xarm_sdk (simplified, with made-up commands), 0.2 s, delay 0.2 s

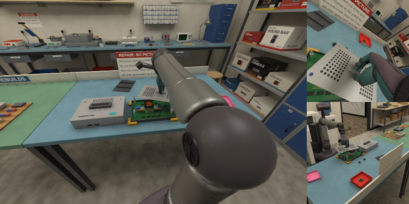R 501 -144 1006, 0 0 -100, 80 -60 0, 9, tips 15 34 124, 24 58 125, 6 58 125, -10 42 56, -22 42 51. Base. Head -24 37. Camera 20 118 1342, 73 -32 -60, -41 -91 0
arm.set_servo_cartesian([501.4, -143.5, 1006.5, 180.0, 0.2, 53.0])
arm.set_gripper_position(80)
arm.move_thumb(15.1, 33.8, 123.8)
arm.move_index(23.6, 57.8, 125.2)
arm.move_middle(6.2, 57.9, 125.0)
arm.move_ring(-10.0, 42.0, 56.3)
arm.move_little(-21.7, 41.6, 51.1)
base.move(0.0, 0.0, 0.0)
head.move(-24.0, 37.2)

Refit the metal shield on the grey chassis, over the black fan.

arm.set_servo_cartesian([515.9, -93.0, 984.7, 179.9, -0.4, 73.5])
arm.set_gripper_position(0)
arm.move_thumb(17.0, 49.8, 118.3)
arm.move_index(21.8, 50.3, 122.6)
arm.move_middle(5.4, 50.2, 121.7)
arm.move_ring(-10.5, 41.5, 56.9)
arm.move_little(-21.1, 40.8, 51.7)
